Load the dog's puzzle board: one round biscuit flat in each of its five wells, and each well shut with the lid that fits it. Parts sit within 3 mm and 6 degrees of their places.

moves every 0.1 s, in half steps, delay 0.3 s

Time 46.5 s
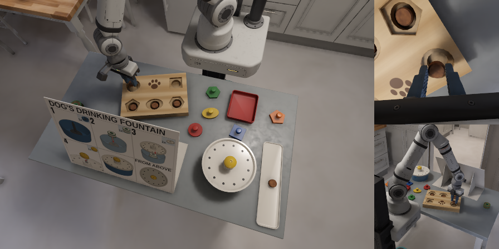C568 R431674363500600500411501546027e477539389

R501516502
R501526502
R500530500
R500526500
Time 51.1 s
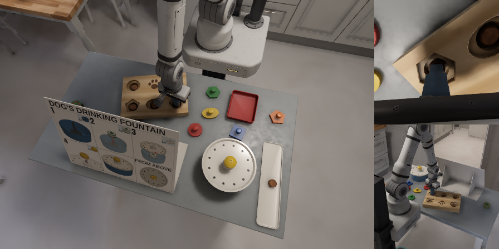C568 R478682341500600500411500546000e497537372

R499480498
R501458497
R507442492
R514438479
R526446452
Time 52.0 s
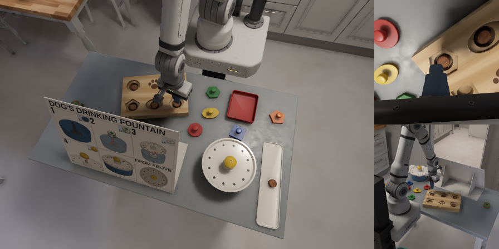C568 R481668335499600500411500546000e505532381

R519508464
R509504484
hold
hold
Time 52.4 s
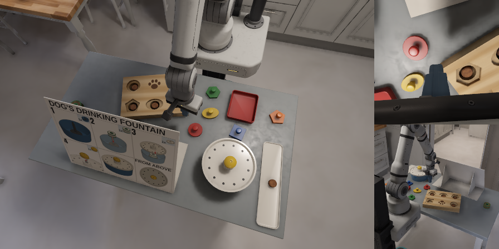C568 R489667321499600500411499546000e508534375

hold
hold
R500500500 B497500500
B487500500
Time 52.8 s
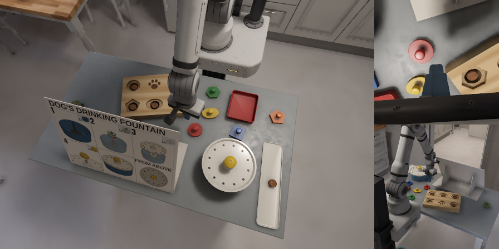C568 R490667319500600500411500546000e508535373

B474500500
B464500499
B458500499
B457500499
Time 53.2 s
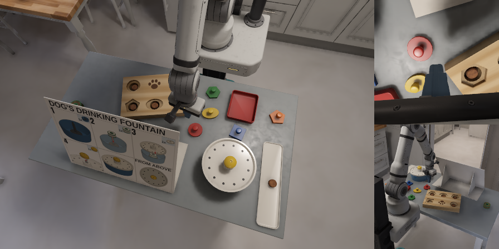C568 R491668322500600500411500546000e508535376

B461500499
B470500499
B482500499
hold
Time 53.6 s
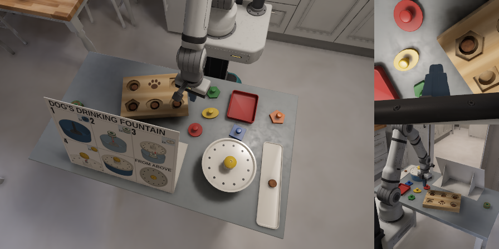C568 R496667339500600500411500546000e513535392

hold
hold
hold
hold
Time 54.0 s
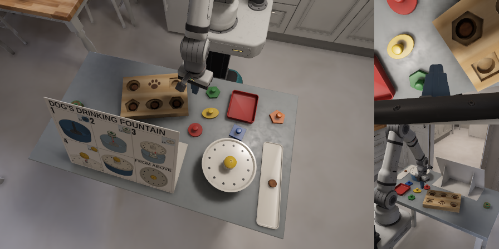C568 R498667345500600500411500546000e516535400

hold
hold
hold
R517498486500500500536 B500500500
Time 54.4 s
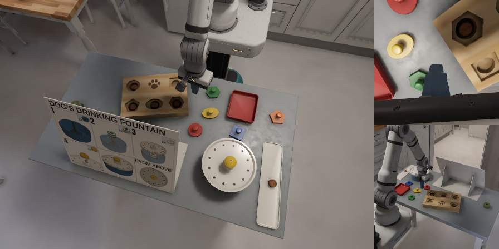C568 R498667345500600500411500546000e516535400

R537498468500498500500
R557502450500496500500
R569506439500496500500
R579508432500496500500
R582508430500496500500
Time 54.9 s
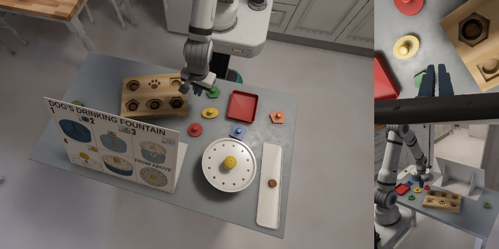C568 R502667342500600500411500546010e517535398

R583508427499496498500
R581508428499496498500
R582508430499494498500
R584506429
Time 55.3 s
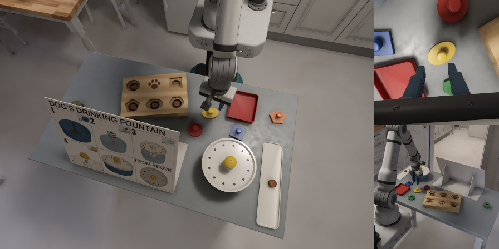C568 R518669328499600500410499543036e524539389

R582506425499496498500
R581508424500496500500
R579508423500496500500
R574506418499494498500
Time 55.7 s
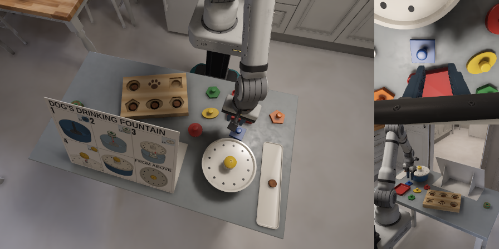C568 R536670313500600500408500540036e532546379

R564506413
R556508407497496499500
R545510400498496501500
R533510398500496500500
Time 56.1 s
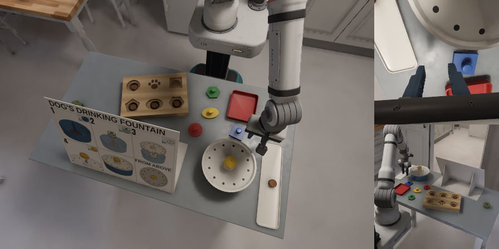C568 R553672296500600501407500537036e540556368

R521512404499496498500
R512512418497496499500
R506510440
R503508460499498498500
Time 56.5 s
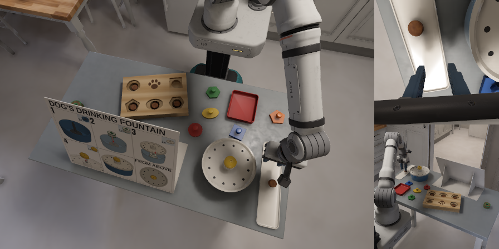C568 R562673278499600501406499534036e546573356

R502504478
hold
R500498500498500501500
hold
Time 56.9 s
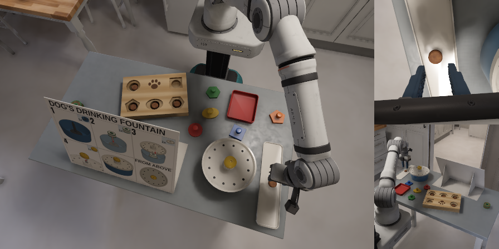C568 R565676261500600500405500532036e547588348

hold
R498512501
R499524503
R499536503
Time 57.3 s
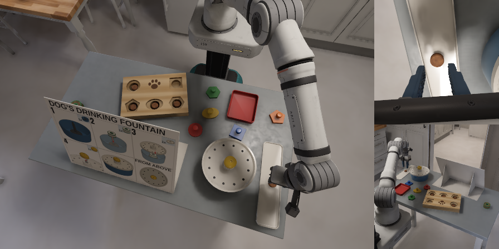C568 R565676260500600500405500532036e547589347

R500540500
R500534500
R500520500
R500508500
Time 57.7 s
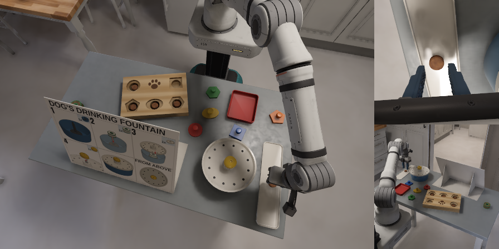C568 R565681260500600500405500532036e547591347

hold
hold
hold
R500500500500500500497
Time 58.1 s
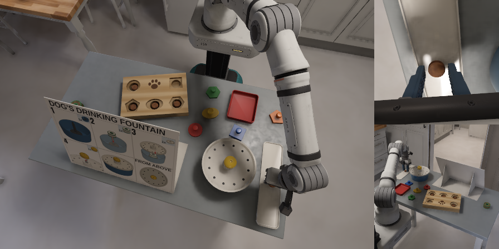C568 R565686260500600500405500532036e547594346

R500500500500500500496
hold
R501498502500500500497
hold
R500500500500500500497
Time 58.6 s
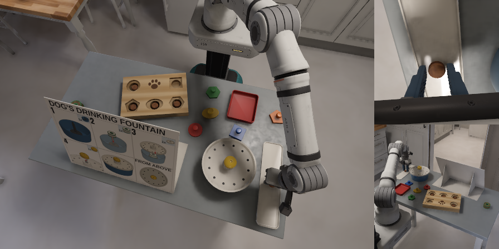C568 R565686260500600500405500532032e547594346

hold
hold
hold
hold
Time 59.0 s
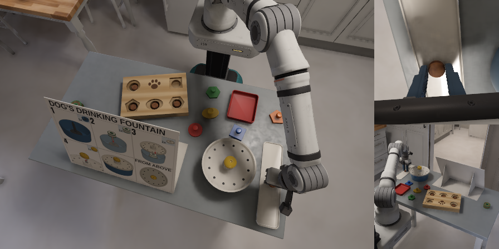C568 R565686260500600500405500532027e547594346

R500476500
R500454504
R500444525500498500500
R498450551500494500500
R491460580500492500500
R480472600500492500500
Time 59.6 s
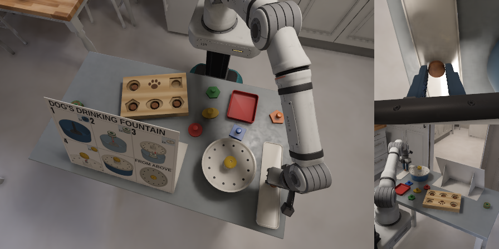C568 R565681260500600500405500532027e547591347

R468486609500492500500
R458494607503492501500
R448500601503492501500
R440500594502492499500
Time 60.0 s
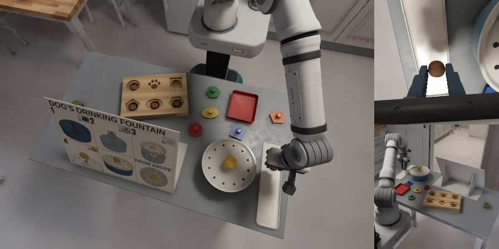C568 R564674273500600499404500528027e546571357

R431502590502492499500
R424502585501492502500
R419502581501492502500
R417500577500492500500
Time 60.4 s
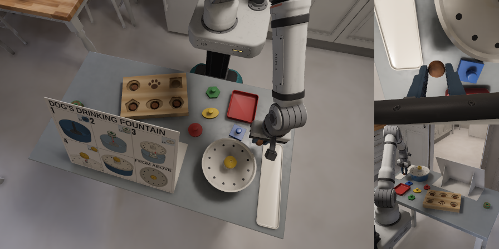C568 R552673298500600500402500521027e540555369

R414500577502492499500
R413500575503492501500
R414500572501492502500
R414500572501492502500
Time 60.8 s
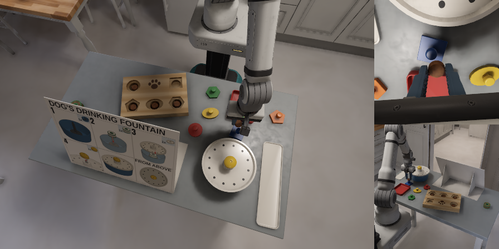C568 R535673315500600499401500515027e532546379

R415502574500492500500
R415502574500492500500
R415500574501490502500
R415500574501490502500
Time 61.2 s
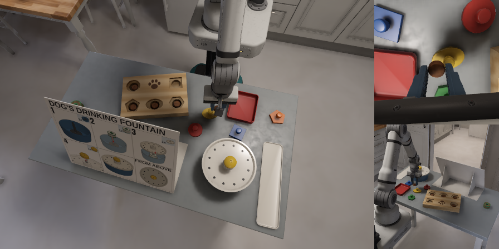C568 R516673331500600500400500509027e523540388

R413500575501492502500
R413500570501492502500
R423500563501492502500
R433502553500494500500
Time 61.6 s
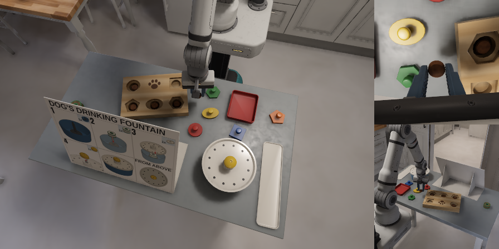C568 R498674348500600500400500502027e514537396

R451502540
R465502528501498502500
R482500512
R495500503
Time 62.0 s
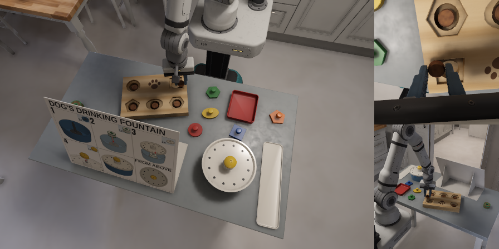C568 R482674361501600499400501497027e506535403

hold
hold
R500508500
R500518500
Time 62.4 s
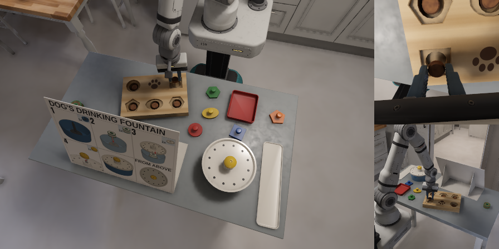C568 R477674365500600500400500496027e504535405

R500528500
R500530500
R500526500
R500516500
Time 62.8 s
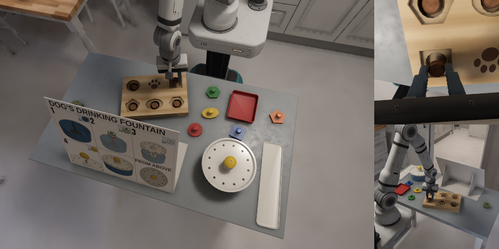C568 R477676365500600500400500496027e503536403

R500508500
hold
hold
R500500500502500499503
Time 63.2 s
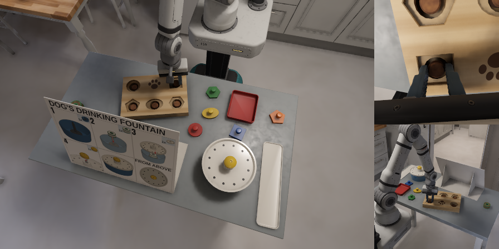C568 R477681365500600500400500496027e500539399

hold
hold
R500500500
R500496500
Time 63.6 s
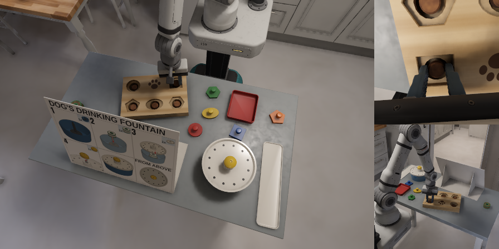C568 R477682365500600500400500496027e500539398

R500480500
R496464500
R477462499
R453470498
